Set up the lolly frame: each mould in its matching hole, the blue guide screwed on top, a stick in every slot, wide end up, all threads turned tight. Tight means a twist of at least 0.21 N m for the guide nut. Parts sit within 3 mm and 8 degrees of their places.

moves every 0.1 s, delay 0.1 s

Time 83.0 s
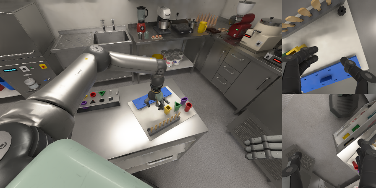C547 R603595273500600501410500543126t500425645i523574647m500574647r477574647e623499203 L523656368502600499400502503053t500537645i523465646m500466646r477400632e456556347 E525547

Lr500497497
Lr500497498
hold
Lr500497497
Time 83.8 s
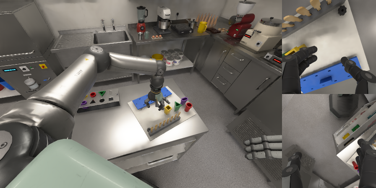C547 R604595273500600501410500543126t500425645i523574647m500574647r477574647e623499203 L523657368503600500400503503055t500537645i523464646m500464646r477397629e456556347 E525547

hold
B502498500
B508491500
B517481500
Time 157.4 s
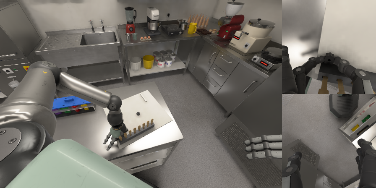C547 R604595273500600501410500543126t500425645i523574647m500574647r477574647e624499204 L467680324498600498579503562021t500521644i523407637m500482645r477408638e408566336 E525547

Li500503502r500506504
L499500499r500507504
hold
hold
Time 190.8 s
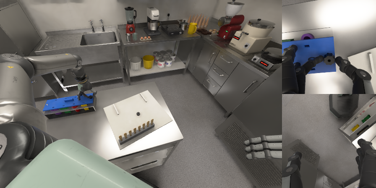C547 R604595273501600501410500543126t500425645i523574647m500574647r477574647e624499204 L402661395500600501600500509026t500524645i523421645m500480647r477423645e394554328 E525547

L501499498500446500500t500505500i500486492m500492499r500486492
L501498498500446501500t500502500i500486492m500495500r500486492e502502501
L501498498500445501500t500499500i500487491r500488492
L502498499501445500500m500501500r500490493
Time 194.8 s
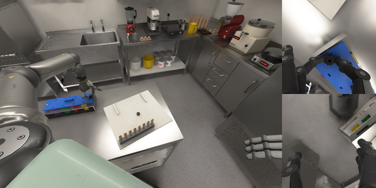C547 R604595273501600501410500543126t500425645i523574647m500574647r477574647e624499204 L403660395500600500445500416021t500522644i523413641m500483646r477411640e393564326 E525547

L501498499500533500500i500502501
L501498498500534500500i500505503r500499499
L501498498500533499500
L501498499500533499500
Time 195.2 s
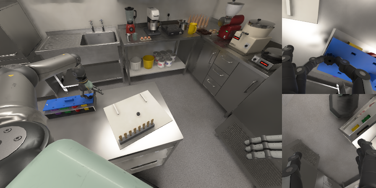C547 R604595273501600501410500543126t500425645i523574647m500574647r477574647e624499204 L403661395500600500415500448021t500522644i523416642m500483646r477413642e393563326 E525547

L501498499500533500500
L501498499500533500500
L501498499500533500500
L501498499500533500500
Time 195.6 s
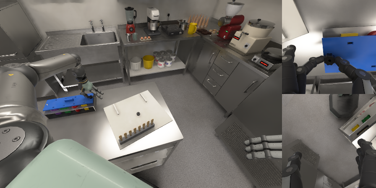C547 R604595273501600501410500543126t500425645i523574647m500574647r477574647e624499204 L403661395500600500400500496021t500522644i523418644m500483646r477415643e394562327 E525547

L501498499501533500500
L501498499501533500500
L501498498500534500500e502495503
L501498499500534500500
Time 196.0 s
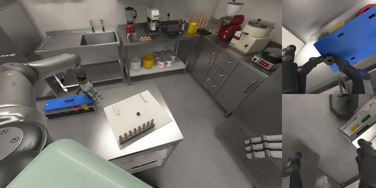C547 R604595273501600501410500543126t500425645i523574647m500574647r477574647e624499204 L403661394500600500410500544021t500522644i523418644m500483646r477415643e393561326 E525547

L501498499500533500500
L501498499500533500500
L501498499500533499500
L501498499500534499500
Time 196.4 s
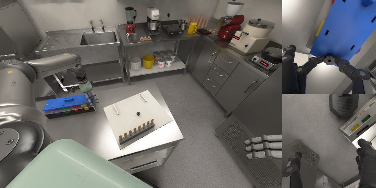C547 R604595273501600501410500543126t500425645i523574647m500574647r477574647e624499204 L403660394500600500443500582021t500522644i523418644m500483646r477415643e393559327 E525547

L501498499500534500500
L501498499500533500500
L501498499500533500500
L501498499500533500500
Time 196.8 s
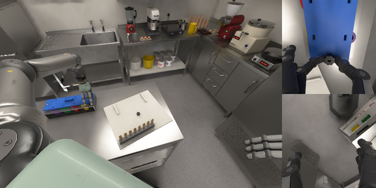C547 R604595273501600501410500543126t500425645i523574647m500574647r477574647e624499203 L403660394500600500497500600021t500521644i523418644m500483646r477415643e394558327 E525547

L501498498500534500500e503494503
L501498498500533500500
L501498499500533500500
L500498499500534499500
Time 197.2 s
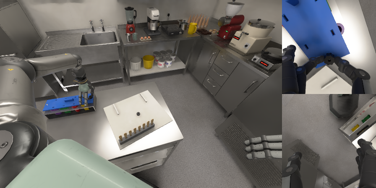C547 R604595273501600501410500543126t500425645i523574647m500574647r477574647e624499204 L403661394500600500539500592020t500521644i523418644m500483646r477415643e394557327 E525547

L500498499500529499500
L500498499500519500500
L500498499501513500500
L501498499501511500500
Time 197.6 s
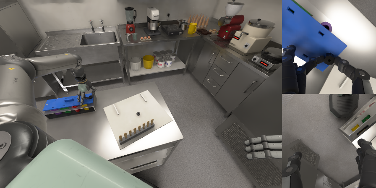C547 R604595273501600501410500543126t500425645i523574647m500574647r477574647e624499204 L403661394500600500570500571020t500521644i523418644m500483646r477415643e394556328 E525547

L500498499500511500500
L500498499500511500500
L500498499500516500500
L500498499500525500500
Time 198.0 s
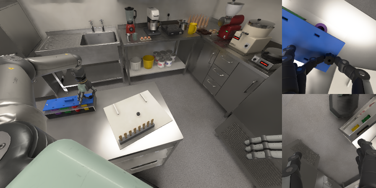C547 R604595273501600501410500543126t500425645i523574647m500574647r477574647e624499204 L402661395500600500582500558020t500521644i523418644m500483646r477415643e394556328 E525547

L500498499500527500500
L501498499500520500500
L501498499501513500500
L500499498500494500500
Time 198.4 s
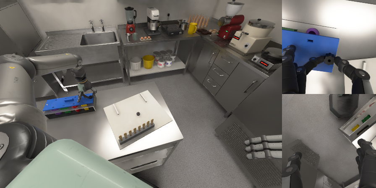C547 R604595273501600501410500543126t500425645i523574647m500574647r477574647e624499204 L402661395500600500596500529020t500520644i523418644m500483646r477415643e395555328 E525547

hold
hold
hold
hold
L500498498500510500500
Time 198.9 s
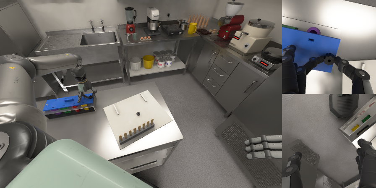C547 R604595273501600501410500543126t500425645i523574647m500574647r477574647e624499204 L402661395500600500593500536020t500521644i523418644m500483646r477415643e395555328 E525547

L500498498500519500500
L500499498500522500500
L500499498500521500500
L500498498500513499500
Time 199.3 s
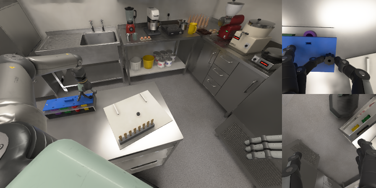C547 R604595273501600501410500543126t500425645i523574647m500574647r477574647e624499203 L402661394500600500599501514020t500521644i523418644m500483646r477415643e395555328 E525547

hold
L500499499501502500500
hold
hold
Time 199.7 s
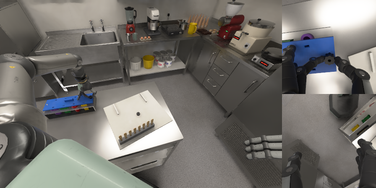C547 R604595273501600501410500543126t500425645i523574647m500574647r477574647e624499203 L402661394500600500600500503020t500521644i523418644m500483646r477415643e395554328 E525547

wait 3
L499499498
hold
hold
L499499499500499500500t500490496m500515494r500498499
L499499499500498500500t500501500m500501500r500499500
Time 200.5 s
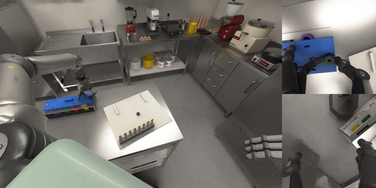C547 R604595273501600501410500543126t500425645i523574647m500574647r477574647e624499204 L402661395500600500600500503020t500521644i523418644m500483646r477415643e394554328 E525547

L499499498500496500500m500499500
L500499498500493500500
L500499498500489500500t500500499m500499500r500501500
L500498498500483500500t500501500i500499499m500498500r500499500
